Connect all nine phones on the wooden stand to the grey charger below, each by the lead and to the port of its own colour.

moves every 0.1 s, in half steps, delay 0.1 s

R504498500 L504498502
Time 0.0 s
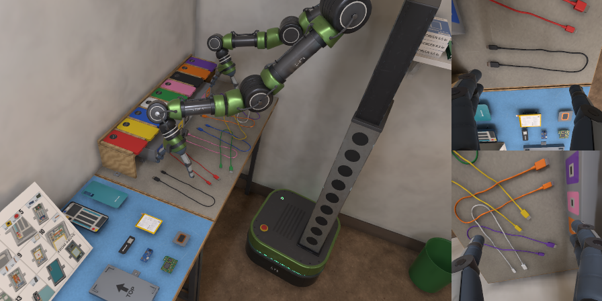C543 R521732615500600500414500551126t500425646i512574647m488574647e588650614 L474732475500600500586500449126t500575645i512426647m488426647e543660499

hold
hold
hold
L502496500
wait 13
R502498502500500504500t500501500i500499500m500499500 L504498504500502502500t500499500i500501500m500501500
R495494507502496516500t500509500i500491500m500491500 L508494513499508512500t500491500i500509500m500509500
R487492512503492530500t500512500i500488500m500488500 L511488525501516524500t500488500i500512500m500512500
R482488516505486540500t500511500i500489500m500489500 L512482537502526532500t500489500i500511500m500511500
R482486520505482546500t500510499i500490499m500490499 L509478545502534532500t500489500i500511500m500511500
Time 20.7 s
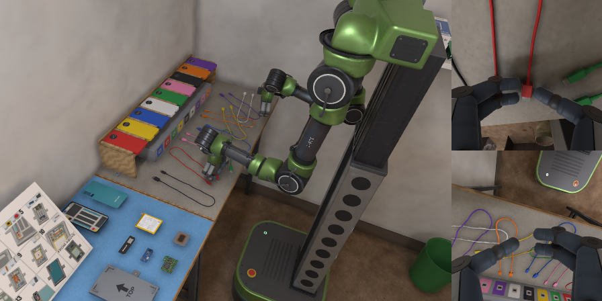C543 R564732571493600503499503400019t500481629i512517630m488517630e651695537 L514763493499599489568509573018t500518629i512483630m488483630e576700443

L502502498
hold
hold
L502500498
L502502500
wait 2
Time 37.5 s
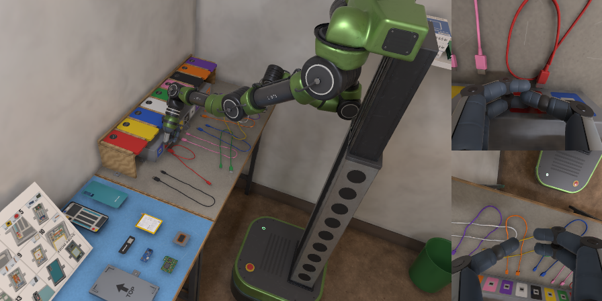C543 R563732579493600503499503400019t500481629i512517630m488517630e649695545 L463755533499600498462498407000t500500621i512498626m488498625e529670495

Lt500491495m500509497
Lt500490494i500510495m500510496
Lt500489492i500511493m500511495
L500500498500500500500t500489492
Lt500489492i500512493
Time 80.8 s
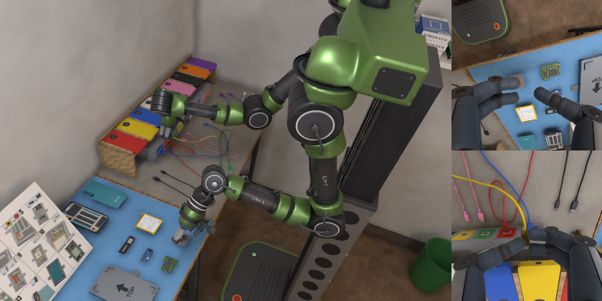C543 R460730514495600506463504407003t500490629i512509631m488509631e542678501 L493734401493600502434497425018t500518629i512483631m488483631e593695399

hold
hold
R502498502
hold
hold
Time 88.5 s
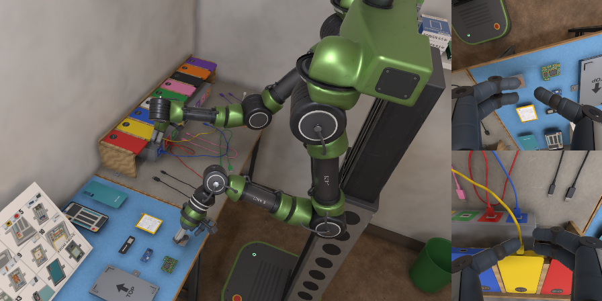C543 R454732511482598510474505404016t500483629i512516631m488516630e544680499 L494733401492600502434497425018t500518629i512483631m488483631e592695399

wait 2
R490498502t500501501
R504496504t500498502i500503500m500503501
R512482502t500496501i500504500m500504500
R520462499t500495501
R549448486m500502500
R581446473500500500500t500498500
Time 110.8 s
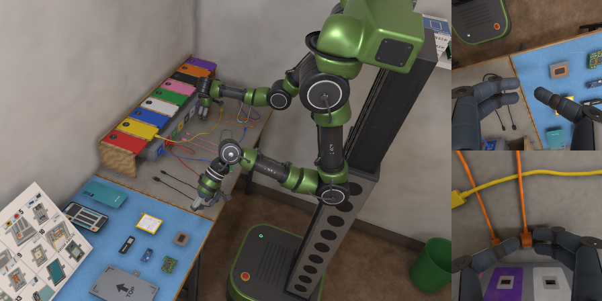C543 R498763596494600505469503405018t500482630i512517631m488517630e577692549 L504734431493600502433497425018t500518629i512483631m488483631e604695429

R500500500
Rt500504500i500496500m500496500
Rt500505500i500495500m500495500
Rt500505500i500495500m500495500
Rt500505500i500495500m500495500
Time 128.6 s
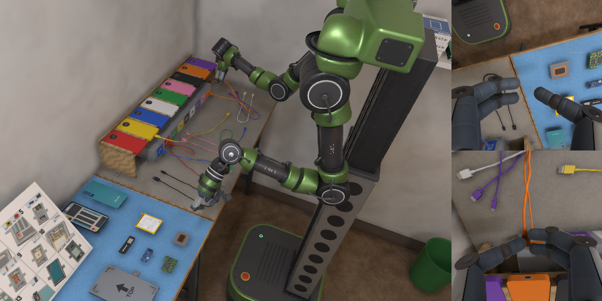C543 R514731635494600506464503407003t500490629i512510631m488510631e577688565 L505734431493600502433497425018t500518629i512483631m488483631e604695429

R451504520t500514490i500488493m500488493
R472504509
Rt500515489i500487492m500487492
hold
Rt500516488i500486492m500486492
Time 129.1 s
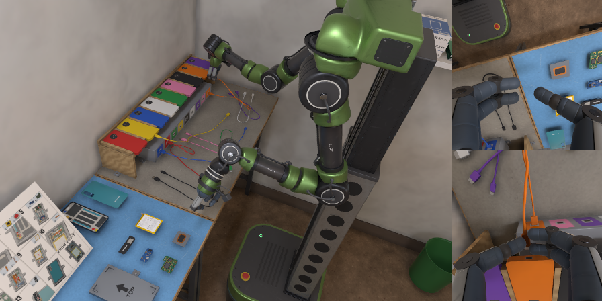C543 R507732639496600506463504407003t500490629i512510631m488510631e572684568 L504734431493600502433497425018t500518629i512483631m488483631e604695429

hold
R498500500
R490498502500498502500t500517487i500485491m500485491
R482496503
R482496505t500518486i500484490
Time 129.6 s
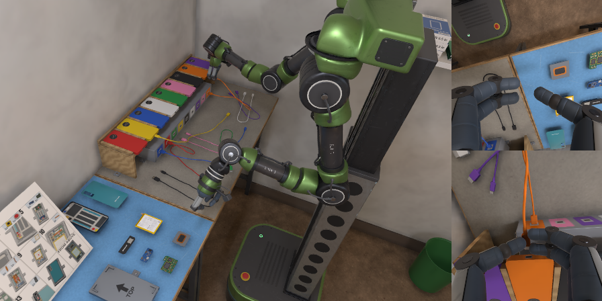C543 R506731639495600506463504407003t500490629i512510631m488510631e571684568 L504734431493600502433497425018t500518629i512483631m488483631e604695429

R484498505
R488498504t500519485i500484489m500484490
R490498504500498500500
R492496504500486500500t500520484i500483489m500483489
R492496506500478500500
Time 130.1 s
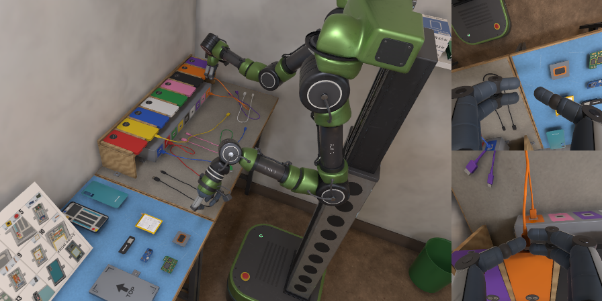C543 R503731640495600506464504407003t500490629i512510631m488510631e569682569 L505734431493600502433497425018t500518629i512483631m488483631e604695429

R492496504500490502500
R490496502500508502500
R492496502500504502500
R494498504502488502500
R496500506506482514500
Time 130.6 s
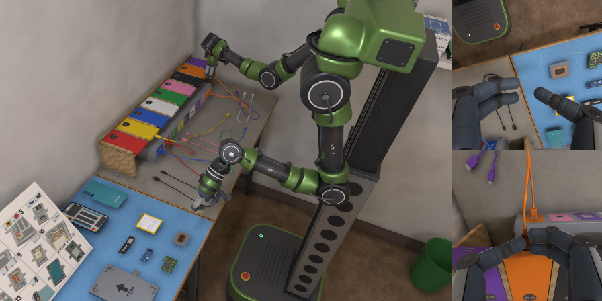C543 R502731641494600505468503405003t500490629i512510631m488510631e569682570 L505734431493600502433497425018t500518629i512483631m488483631e604695429

R496502504507486524500
R496500502507494524500
hold
R494498502
hold
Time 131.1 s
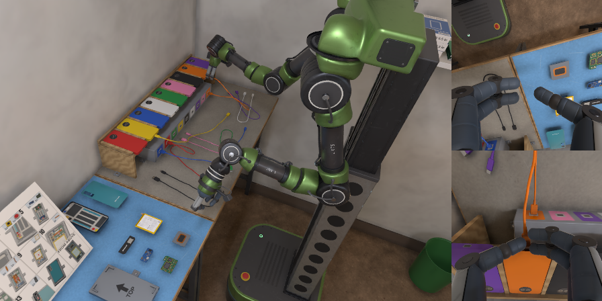C543 R502732641483598508475503403003t500491629i512510632m488510631e575686567 L505734431493600502433497425018t500518629i512483631m488483631e604695429

hold
R496498502t500516488i500486491m500486492
R500498500t500506497i500495498m500495498
Rt500499500i500501500m500501500
Rt500498500i500502500m500502500
R510502498500502506500t500496500i500504500m500504500
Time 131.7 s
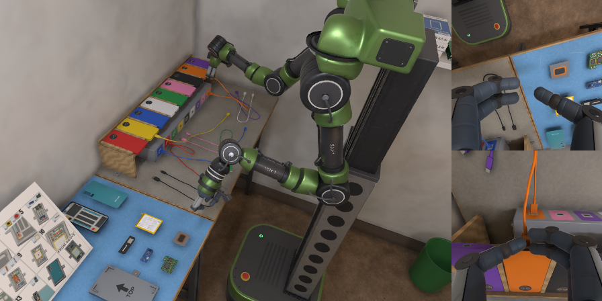C543 R502732641482598508475504403003t500490629i512510632m488510631e575687566 L505734431493600502433497425018t500518629i512483631m488483631e604695429

R518504497502506510500t500495500i500505500m500505500
R528506493502508514500t500494500i500505499m500507500
R530506493501508516500i500503499m500503499
R530506491501508516500
R528506493501508516500
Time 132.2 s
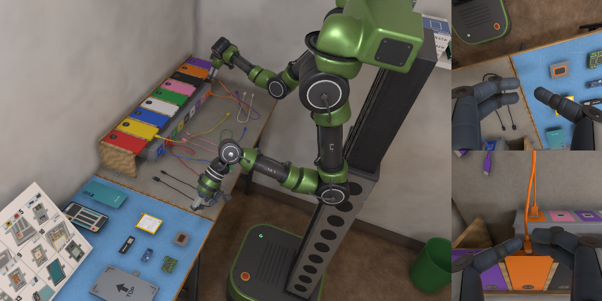C543 R505733640475596510471502404016t500484629i512516631m488516631e582690563 L505734431493600502433497425018t500518629i512483631m488483631e604695429

R520504495
R512502496
Rt500500501
R502500498500500502500
hold
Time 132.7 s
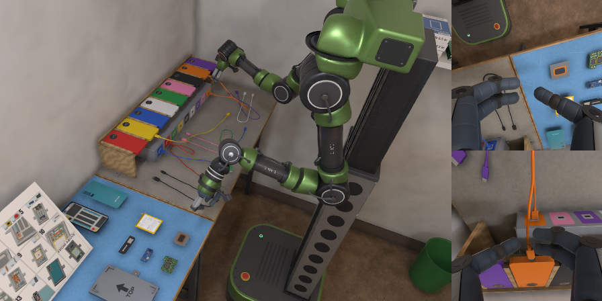C543 R508734640470595511468501405016t500483629i512516631m488516630e585692561 L504734431493600502433497425018t500518629i512483631m488483631e604695429

R502498498
R500496496502494500500
R496496494506484500500
R492496494510474500500
R490494492512470500500
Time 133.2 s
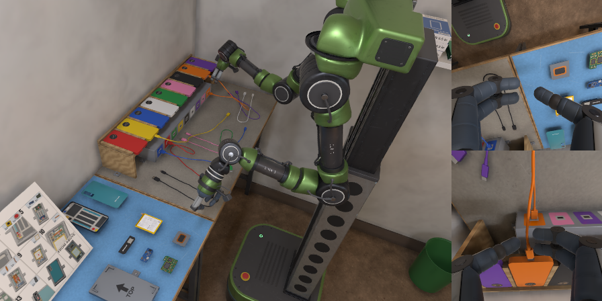C543 R508734639468594511472502404016t500483630i512516631m488516630e586693560 L505734431493600502433497425018t500518629i512483631m488483631e604695429

R490494492510472500500
R490496490
R492498492
R494498494
R496498498
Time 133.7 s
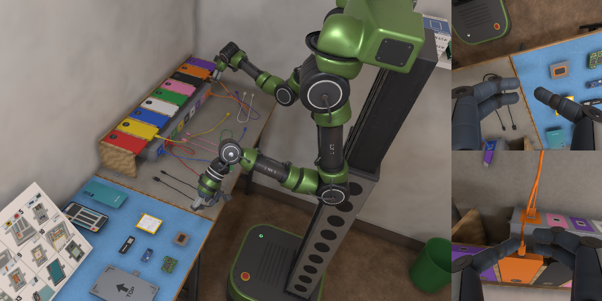C543 R506733638467594511486507401016t500483630i512516631m488516630e587694559 L505734431493600502433497425018t500518629i512483631m488483631e604695429

R494498500
R494496500498500496500
R492494500496500490500
R490492498495502482500
R490490498493504478500t500500499
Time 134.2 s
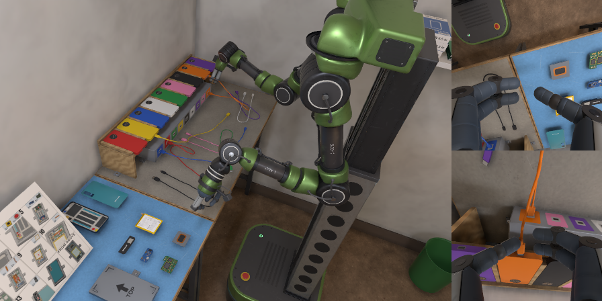C543 R505733638470595510487506401016t500483630i512516631m488516630e584692561 L505734431493600502433497425018t500518629i512483631m488483631e604695429

R492492496493506480500
R490494496496510488500
R490496494498512494500
R490496492500514498500
R490496494500512500500t500501500
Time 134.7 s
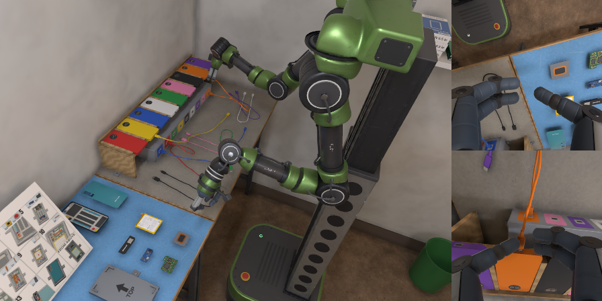C543 R503732637480598508481504402017t500482629i512516631m488516630e578689563 L504734431493600502433497425018t500518629i512483631m488483631e604695429

R490498496500508500500
R490498498
R494500498500502500500
Rt500503499
hold
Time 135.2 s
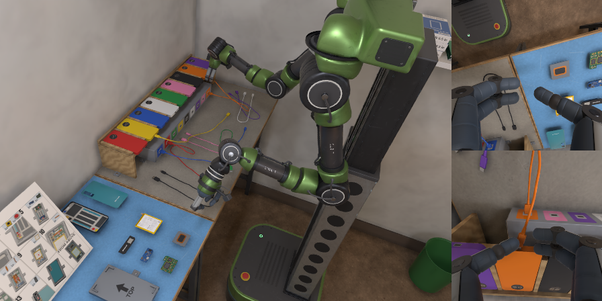C543 R501732637481598509476504403018t500481630i512516631m488516630e577688564 L505734432493600502433497425018t500518629i512483631m488483631e604695429

hold
hold
R502498504t500504499
R506496510
R506490508
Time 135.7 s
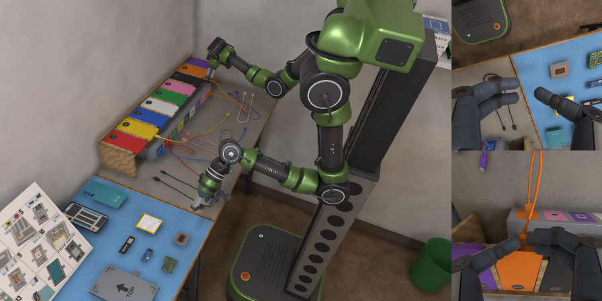C543 R501732638481598509476504403016t500483630i512516631m488516630e577688564 L505734431493600502433497425018t500518629i512483631m488483631e604695429

R510486504500500502500
R518488501500510504500t500499500
R530496501498520508500
R538502501496528510500t500498500
R540504501496530510500
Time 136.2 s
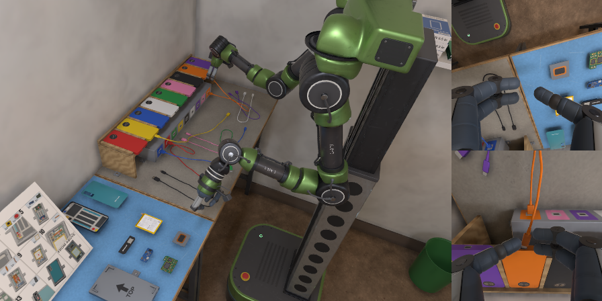C543 R505731639478597510468502405015t500484629i512516631m488516630e579689564 L505734431493600502433497425018t500518629i512483631m488483631e604695429

R530504501498522506500
hold
hold
hold
hold
R500504494504508510500
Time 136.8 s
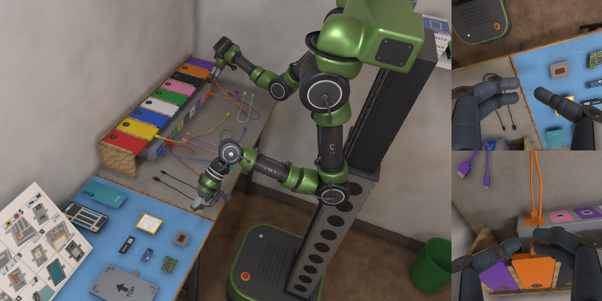C543 R509731639477597511459500409016t500483629i512516631m488516630e581690563 L504734431493600502433497425018t500518629i512483631m488483631e604695429

R498512490507516520500
R499518484509522526500
R499520484511522528500
R500514492507516520500
R502508500
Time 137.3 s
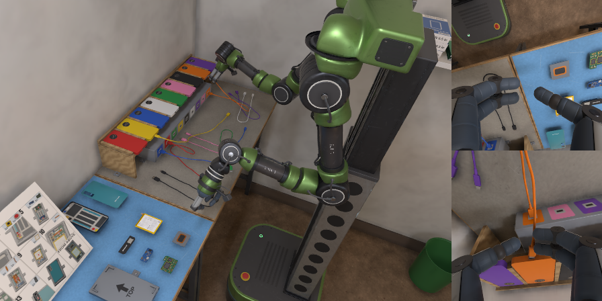C543 R508734637465592519449498414016t500483629i512516631m488516630e586693558 L505734431493600502433497425018t500518629i512483631m488483631e604695429

hold
R500500504
R496498504
R496498504
R498494504496500494500
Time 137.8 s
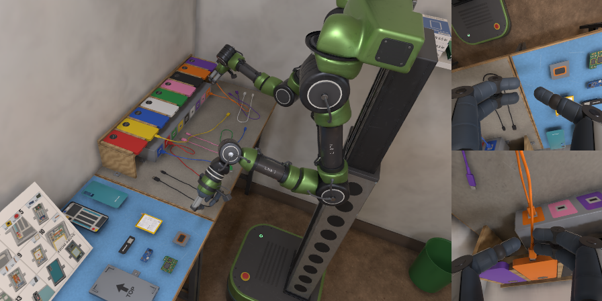C543 R507735638463591521447498416016t500483629i512516631m488516630e586693558 L504734431493600502433497425018t500518629i512483631m488483631e604695429

R498490506494500486500m500500501
R498486508491498480500
R498486508489494476500
R496484510489494476500
R494484510491492478500
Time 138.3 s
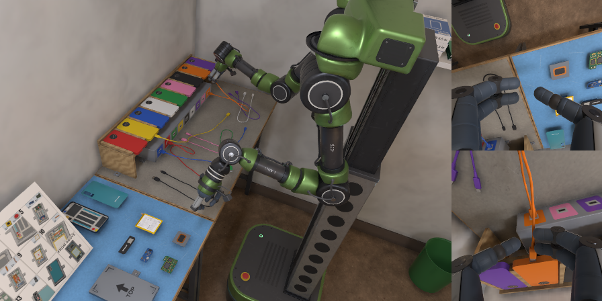C543 R508734638473595515448499415017t500483629i512516631m488518631e580690563 L505734431493600502433497425018t500518629i512483631m488483631e604695429

R494486512493490484500m500497499
R491488516496488492500
R489490520498486498500m500496498
R487492522500486500500m500495498
R485492522m500493497
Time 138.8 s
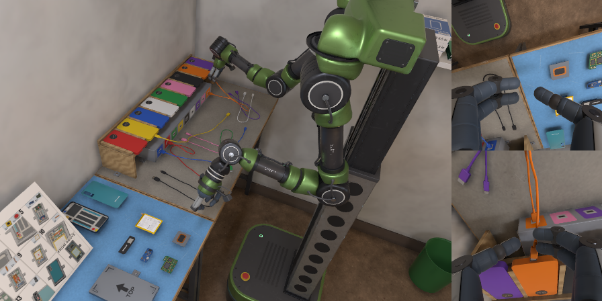C543 R508733640482598509456500410018t500483629i512516631m488520632e577688566 L505734431493600503433497425018t500518629i512483631m488483631e604695429

R481492519502496502500m500491497
Rm500489496
Rm500488495
Rm500487494
Rm500486494
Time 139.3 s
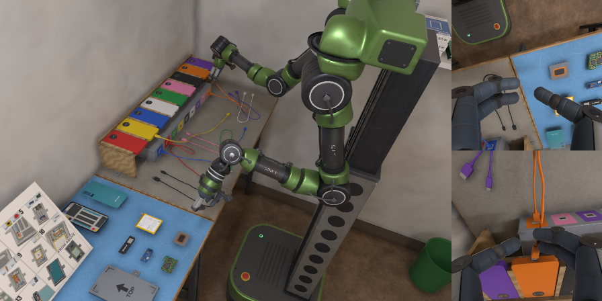C543 R508733640482598508460500408019t500483629i512516631m488522633e577687566 L505734431492600503433497425018t500518629i512483631m488483631e604695429

Rm500485493
Rm500484493
Rm500483492
R483490517m500482491
R483490519m500482491
Rm500481490
hold
Rm500480489
Rm500479488
hold
Rm500478487
R481488521m500478487
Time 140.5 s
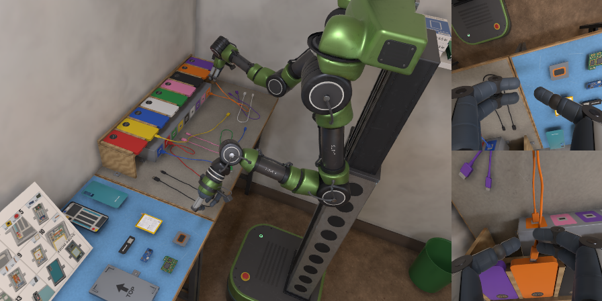C543 R508733640482598508460500408018t500483629i512516631m488520632e577687566 L505734431492600503433497425018t500518629i512483631m488483631e604695429

R479488523m500477486
R477488523
Rm500477486
Rm500476485
hold
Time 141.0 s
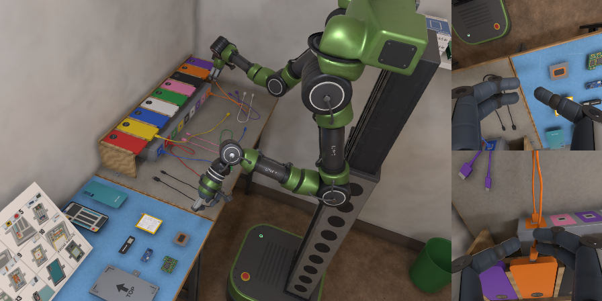C543 R508733640482598508461500408018t500483629i512516631m488519632e577687566 L505734431492600503433497425018t500518629i512483631m488483631e604695429

Rm500476484
R479488525m500475484
hold
R475488527m500476484
R475494523m500483490
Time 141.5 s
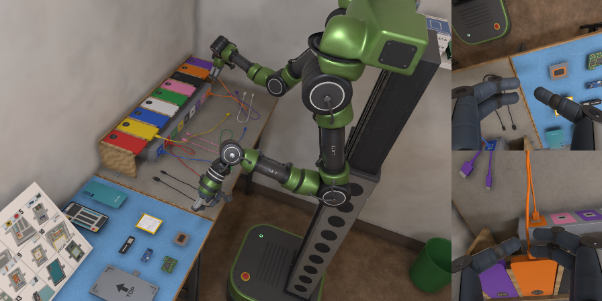C543 R506731642480598510460501408008t500483629i512516631m488500619e576686567 L505734431492600503433497425018t500518629i512483631m488483631e604695429

Rm500508507
Ri500499500m500518513
Rm500518512
Ri500497500m500512506
Rm500507503
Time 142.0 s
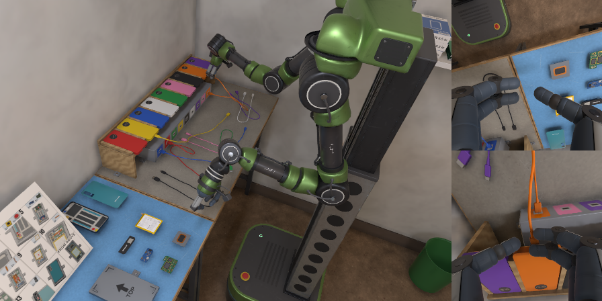C543 R504732643481598509458500409014t500483629i512517631m488512629e575685568 L505734431493600502433497425018t500518629i512483631m488483631e604695429

Rm500505502
Ri500499499m500504502
Rm500505502
R502496498m500505503
R502492496
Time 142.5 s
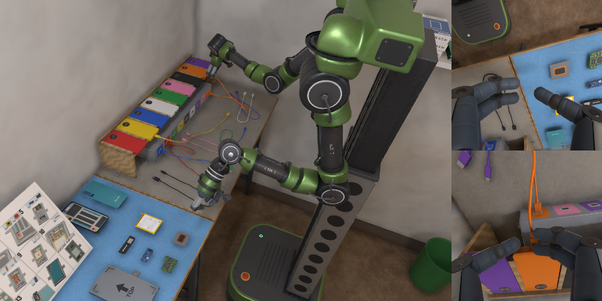C543 R504732643481598509458500409016t500483629i512517631m488516630e575685568 L504734431493600502433497425018t500518629i512483631m488483631e604695429

R508488490500500502500i500498499
R517492483502500504500
R525494477504500506500i500499500m500499500
R531496473504500508500i500501500m500498499
R529498477i500501500m500497498
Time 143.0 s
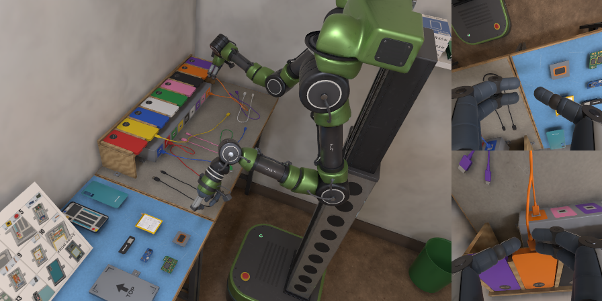C543 R507730640478597510458500409017t500483629i512515630m488518632e579689565 L504734431493600502433497425018t500518629i512483631m488483631e604695429

R519498485502500504500m500498499
hold
hold
hold
hold
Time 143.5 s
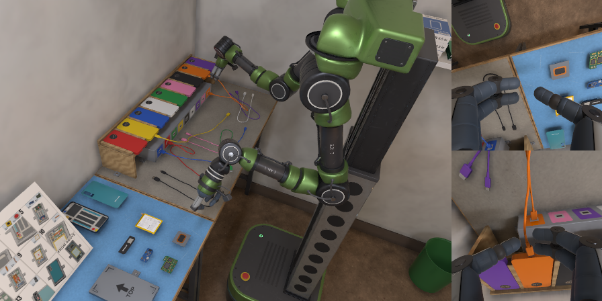C543 R509730639477597511458500409016t500483629i512516630m488516631e582690563 L504734431493600502433497425018t500518629i512483631m488483631e604695429

R496502498504484502500
R492506498508468504500
R488510498512456504500
R486512496512456504500
R486508496510468504500
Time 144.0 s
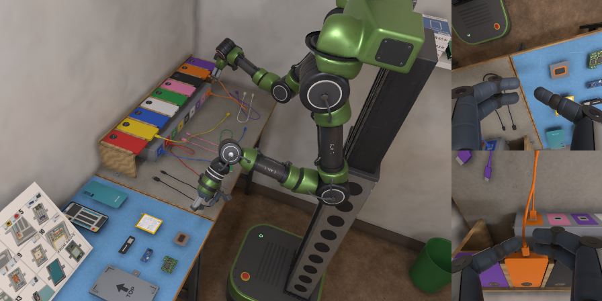C543 R507732638473596511477504403016t500483629i512516630m488516631e585692561 L505734431493600502433497425018t500518629i512483631m488483631e604695429

R488502494
R492500494
R494498496
R494498498
R492498498498500498500
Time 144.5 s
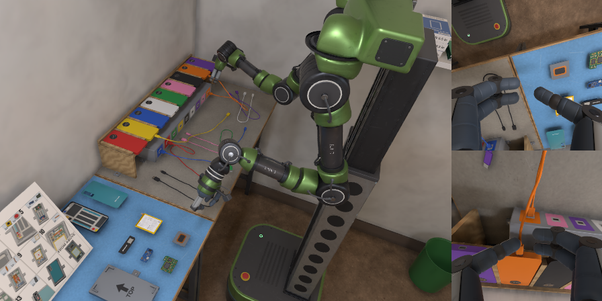C543 R505733638471595511485507401016t500483629i512516630m488516631e585693560 L505734431493600502433497425018t500518629i512483631m488483631e604695429

R490494498496500490500
R488492498493502480500t500500501
R486492496493504482500
R484492495496508488500
R482494493498508496500
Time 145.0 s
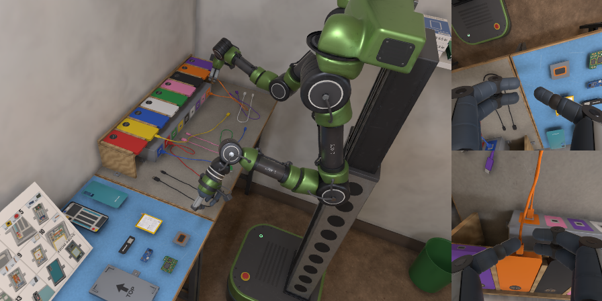C543 R505732637480598508483504402015t500484629i512516630m488516631e580690563 L505734432493600502433497425018t500518629i512483631m488483631e604695429

R482496495500510500500
R480496497500508500500t500499501
R478496497500508502500
hold
hold
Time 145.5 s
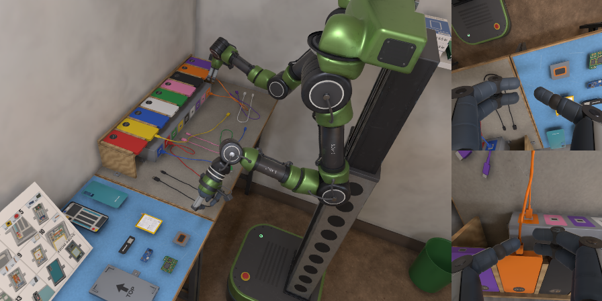C543 R504732637481598509475504403016t500483630i512516630m488516631e578689563 L505733431492600502433497426018t500518629i512483631m488483631e604695429

hold
hold
R494498500 L499498526500506500500
R508496502t500496500i500504500m500504500 L502494556500514500500
R514480498 L505488590500522500500
R524462495t500496500 L510484612500528500500
